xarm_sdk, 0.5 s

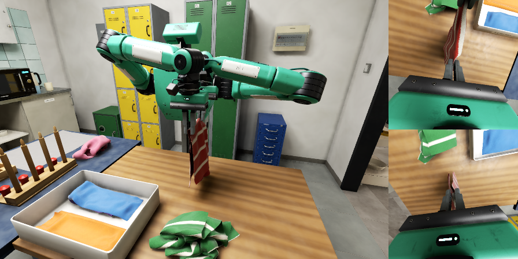R 554 172 289, 3 1 -100, -1 -100 -1, 10. L 419 176 288, 32 0 -95, -1 -100 0, 4. Base. Camera 1081 338 516, -89 -25 -38, -27 96 0
right.set_servo_cartesian([554.0, 172.1, 288.8, -179.6, -1.6, -0.5])
right.set_gripper_position(80)
left.set_servo_cartesian([419.1, 176.1, 288.3, -179.9, -18.5, -0.4])
left.set_gripper_position(34)
base.move(0.0, 0.0, 0.0)

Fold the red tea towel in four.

right.set_servo_cartesian([553.9, 172.3, 288.8, -179.6, -1.6, -0.5])
right.set_gripper_position(42)
left.set_servo_cartesian([418.9, 176.2, 288.4, -179.9, -18.6, -0.5])
left.set_gripper_position(32)
base.move(0.2, 0.0, 0.0)
